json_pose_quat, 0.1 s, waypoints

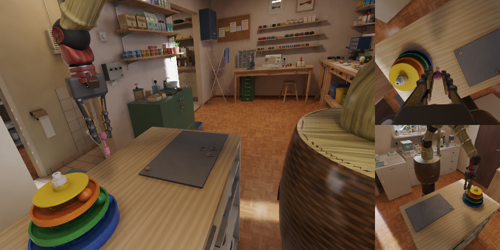R 698 148 245, 0 0 -100, -26 -97 0, 23. Base. Camera 174 428 458, 53 -76 -37, -84 -54 -10
{"arm": {"position": [0.698, 0.148, 0.245], "rotation": [0.001, 0.991, -0.132, 0.001], "gripper": 0.023}, "base": [0.000, 0.000, 0.000]}

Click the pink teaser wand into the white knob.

{"arm": {"position": [0.699, 0.220, 0.285], "rotation": [0.001, 0.999, -0.040, 0.000], "gripper": 0.013}}
